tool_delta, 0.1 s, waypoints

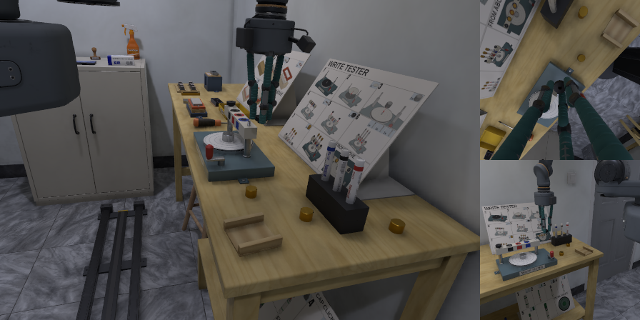R 60 185 653, 0 100 0, 6 0 -100, 26. Base. Camera 348, 2 42 91, 100 -6 0

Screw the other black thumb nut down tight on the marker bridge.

R481458499500500488476 B500500500
